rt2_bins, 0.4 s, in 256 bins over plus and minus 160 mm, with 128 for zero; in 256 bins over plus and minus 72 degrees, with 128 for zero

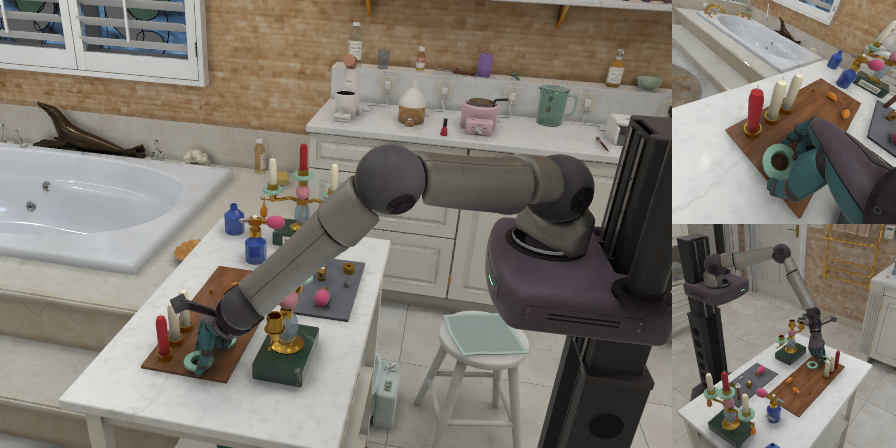R 688 104 845, 32 12 -94, 36 -93 0, 35, tips 15 13 124, 15 81 126, 6 43 74, -10 40 65, -21 39 59. Base. Camera 311 981 1602, 12 -89 -44, -99 -15 4

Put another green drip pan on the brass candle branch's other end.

0 108 131 181 128 128 115 207 129 134 127 129 123 126 128 128 125 128 127 125 129 128 125 128 128 128
